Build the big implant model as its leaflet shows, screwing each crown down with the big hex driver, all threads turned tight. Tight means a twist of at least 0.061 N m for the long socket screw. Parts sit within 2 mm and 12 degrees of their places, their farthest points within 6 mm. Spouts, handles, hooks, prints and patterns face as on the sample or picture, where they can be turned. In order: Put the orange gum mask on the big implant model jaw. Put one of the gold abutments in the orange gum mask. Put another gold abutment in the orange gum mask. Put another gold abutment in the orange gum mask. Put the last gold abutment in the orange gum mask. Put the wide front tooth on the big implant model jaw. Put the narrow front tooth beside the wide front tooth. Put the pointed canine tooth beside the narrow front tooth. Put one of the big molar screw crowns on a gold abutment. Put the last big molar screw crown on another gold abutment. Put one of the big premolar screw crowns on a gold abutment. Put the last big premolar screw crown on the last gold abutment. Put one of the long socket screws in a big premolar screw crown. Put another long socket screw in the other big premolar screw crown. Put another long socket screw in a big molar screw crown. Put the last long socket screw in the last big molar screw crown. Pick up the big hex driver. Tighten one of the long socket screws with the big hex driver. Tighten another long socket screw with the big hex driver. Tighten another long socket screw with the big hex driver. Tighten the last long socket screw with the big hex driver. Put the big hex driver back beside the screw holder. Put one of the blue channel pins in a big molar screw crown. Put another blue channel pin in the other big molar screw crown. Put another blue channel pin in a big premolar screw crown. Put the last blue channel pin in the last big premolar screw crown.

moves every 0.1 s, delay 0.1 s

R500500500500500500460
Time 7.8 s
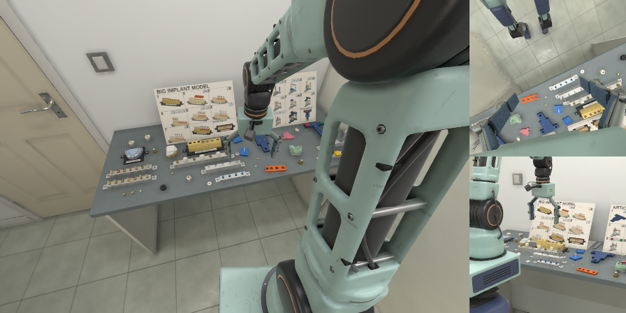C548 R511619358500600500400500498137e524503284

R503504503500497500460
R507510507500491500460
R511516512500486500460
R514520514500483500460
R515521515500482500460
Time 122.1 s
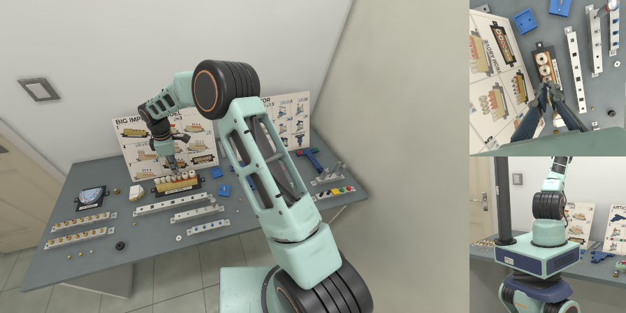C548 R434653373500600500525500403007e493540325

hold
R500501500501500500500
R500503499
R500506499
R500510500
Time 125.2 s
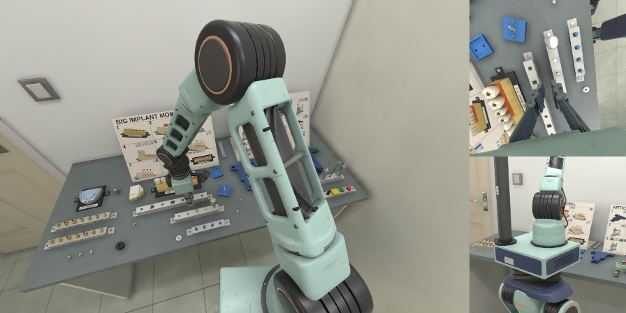C548 R455665339500600501525501403017e498524313

R509509486499500500500
R504505493
hold
hold
hold
R500502501
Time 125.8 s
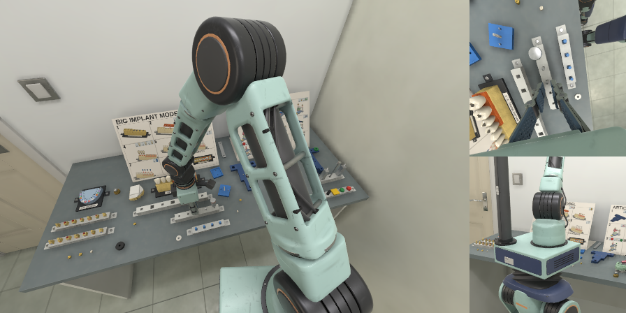C548 R457668335500600501525501403017e498524312

R500504501
R500507501
R500508500
R500506500
hold
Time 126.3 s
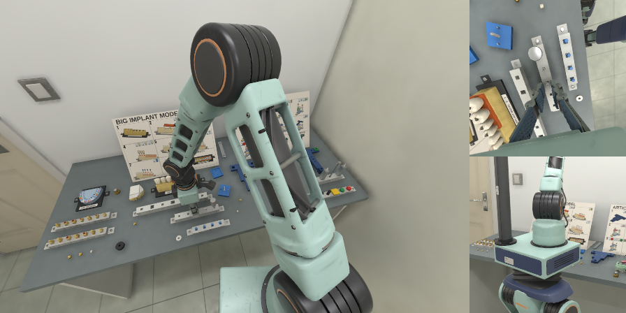C548 R457671336500600500525500403017e496526314

hold
R500500500499500500483
hold
R500500500
hold
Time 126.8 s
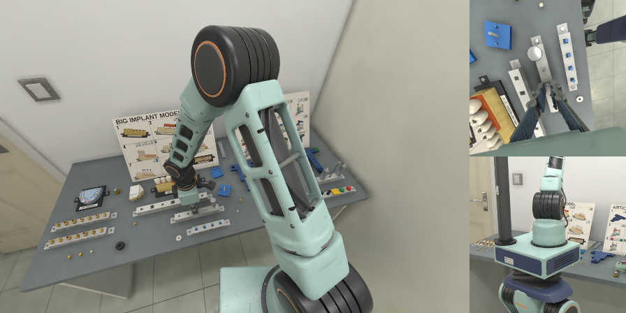C548 R457671336500600499525500403007e497526314

hold
hold
R500496500
R500492500
R500487500
R499483502
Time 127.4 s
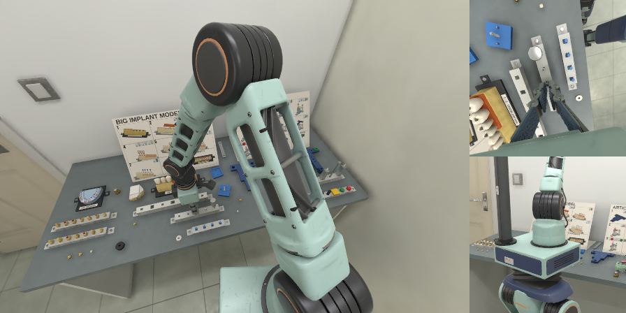C548 R457669336499600500525500403007e498524313

R495480511
R490480523
R485482535e500505507
R481484543e497511511
R479486546e496516516
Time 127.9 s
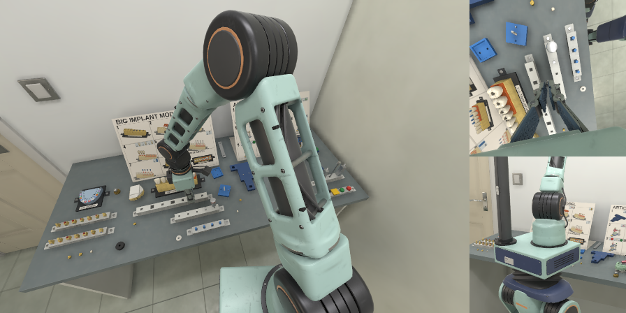C548 R452658347500600499525499403007e501525315

R480487547e495519518
R480489546501500500500
R482492543
R486497533
R491501521
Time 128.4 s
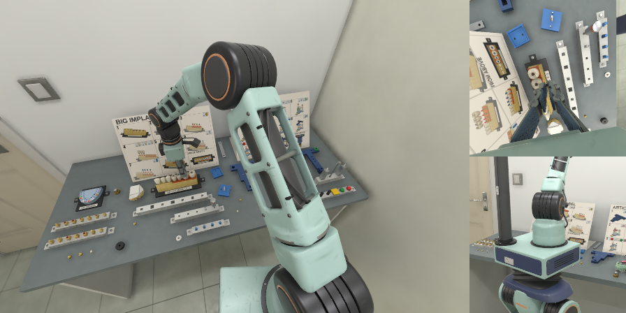C548 R442652371500600499525499403007e497536324

R495501510
hold
hold
hold
R500501500501500500500
